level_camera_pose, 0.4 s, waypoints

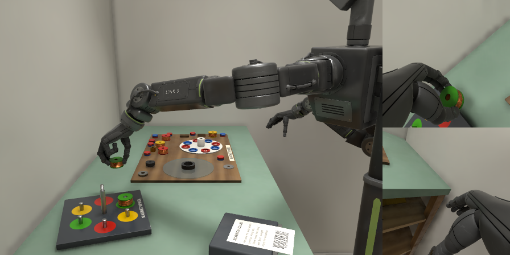R 387 417 1405, -35 93 -3, -58 -20 79, 81, tips 13 -10 103, 18 89 104, 3 90 105, -11 90 102, -24 88 86. L -210 329 828, 0 100 1, 100 0 0, 29, tips 13 -20 104, 20 -61 105, 5 -61 105, -8 -36 47, -18 -35 43. Base. Camera 430, 0 27 96, 100 1 0
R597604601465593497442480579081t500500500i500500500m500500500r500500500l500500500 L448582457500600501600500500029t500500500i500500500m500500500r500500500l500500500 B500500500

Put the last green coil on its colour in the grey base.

L439577427500600500598500520014t503473490i498515496m500513495r500501500
